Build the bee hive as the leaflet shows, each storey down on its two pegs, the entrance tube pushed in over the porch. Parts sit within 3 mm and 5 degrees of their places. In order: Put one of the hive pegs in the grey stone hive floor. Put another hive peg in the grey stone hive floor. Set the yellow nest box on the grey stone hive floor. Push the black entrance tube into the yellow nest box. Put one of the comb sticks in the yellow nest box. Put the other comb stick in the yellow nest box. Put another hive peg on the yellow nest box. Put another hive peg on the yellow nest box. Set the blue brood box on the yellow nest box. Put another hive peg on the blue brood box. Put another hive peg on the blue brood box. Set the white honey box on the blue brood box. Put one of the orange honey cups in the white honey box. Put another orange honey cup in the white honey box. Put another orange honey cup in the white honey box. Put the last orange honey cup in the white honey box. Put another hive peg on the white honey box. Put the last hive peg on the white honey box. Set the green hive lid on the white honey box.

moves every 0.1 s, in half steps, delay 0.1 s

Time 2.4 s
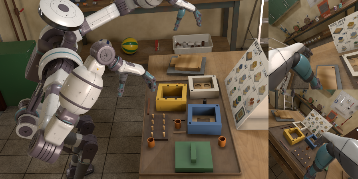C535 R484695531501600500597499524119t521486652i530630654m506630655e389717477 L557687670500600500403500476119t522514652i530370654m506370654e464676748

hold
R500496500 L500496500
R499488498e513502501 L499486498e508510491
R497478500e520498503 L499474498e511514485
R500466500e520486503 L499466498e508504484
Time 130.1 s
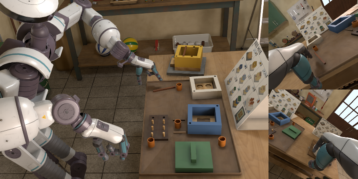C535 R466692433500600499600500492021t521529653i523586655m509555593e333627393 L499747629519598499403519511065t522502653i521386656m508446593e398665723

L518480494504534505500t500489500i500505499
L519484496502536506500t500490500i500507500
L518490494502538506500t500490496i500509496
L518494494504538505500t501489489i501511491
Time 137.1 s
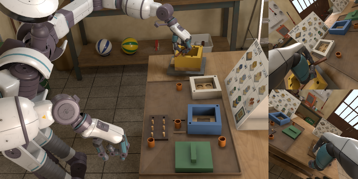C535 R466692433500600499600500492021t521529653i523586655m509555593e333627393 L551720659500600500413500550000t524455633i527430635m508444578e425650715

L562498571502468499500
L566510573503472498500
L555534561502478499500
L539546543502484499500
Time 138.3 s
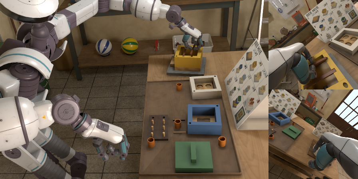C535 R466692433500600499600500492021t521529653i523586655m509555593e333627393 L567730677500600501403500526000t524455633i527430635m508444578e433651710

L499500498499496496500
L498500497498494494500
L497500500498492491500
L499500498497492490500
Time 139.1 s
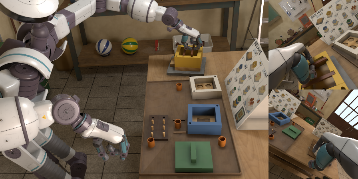C535 R466692433500600499600500492021t521529653i523586655m509555593e333627393 L567730676510599498402510518000t524455633i527430635m508444578e429652713

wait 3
L500502500
L500508500
L500510500
L501510502
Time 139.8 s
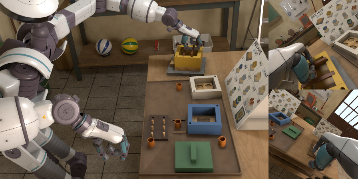C535 R466692433500600499600500492021t521529653i523586655m509555593e333627393 L567731676510599498402510518000t524455633i527430635m508444578e429653712

L501508502
L500506500
L500506500
L498508501
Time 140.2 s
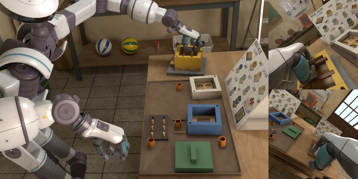C535 R466692433500600499600500492021t521529653i523586655m509555593e333627393 L567732676510599498402510518000t524455633i527430635m508444578e429653712

L500500500
hold
hold
hold
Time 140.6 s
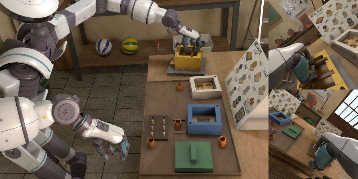C535 R466692433500600499600500492021t521529653i523586655m509555593e333627393 L567732676510599498402510518000t524455633i527430635m508444578e429653712

hold
hold
L499490498
L497482500499500498500
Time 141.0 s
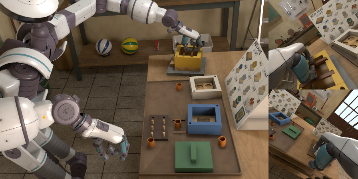C535 R466692433500600499600500492021t521529653i523586655m509555593e333627393 L567732676510599498402510518000t524455633i527430635m508444578e429653712

L498486501t502496499
L500496500
hold
hold
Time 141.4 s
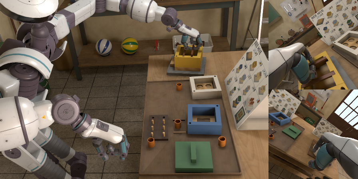C535 R466692433500600499600500492021t521529653i523586655m509555593e333627393 L567730676511599498402511518000t525455633i527430635m508444578e428653713

L500500500
hold
hold
hold
L500502500500502503500
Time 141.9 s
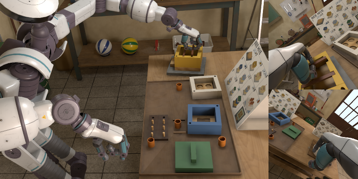C535 R466692433500600499600500492021t521529653i523586655m509555593e333627393 L567730676511599498402511518000t525455633i527430635m508444578e428653713

L500504500500504503500
L500504500501504502500
L501504502
L500502500500502500500
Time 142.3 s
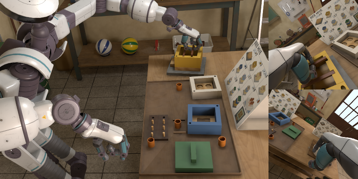C535 R466692433500600499600500492021t521529653i523586655m509555593e333627393 L567731676509600498403509520000t525455633i527430635m508444578e429653712

L500504500501504502500
L500504500501504502500
L500504500
L500504500
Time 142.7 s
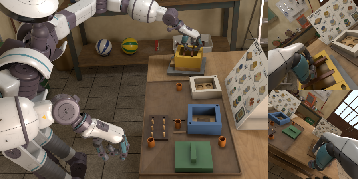C535 R466692433500600499600500492021t521529653i523586655m509555593e333627393 L567731676508600498403509523000t525455633i527430635m508444578e429653712

L500504500
L500504500
L500504500
L500504500
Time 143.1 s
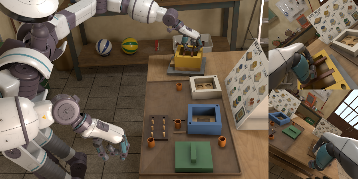C535 R466692433500600499600500492021t521529653i523586655m509555593e333627393 L567732676508600498403509522000t525455633i527430635m508444578e430654712

L500504500499500498500
L500504500
L498504501499500498500
hold
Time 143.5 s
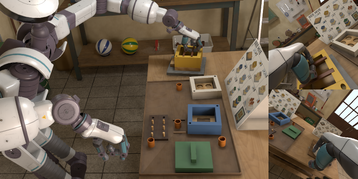C535 R466692433500600499600500492021t521529653i523586655m509555593e333627393 L567733676509600497403510522000t525455633i527430635m508444578e429654712

hold
hold
Lt500498499i500502499
Lt501500500i500501500
Lt500501500i500499500
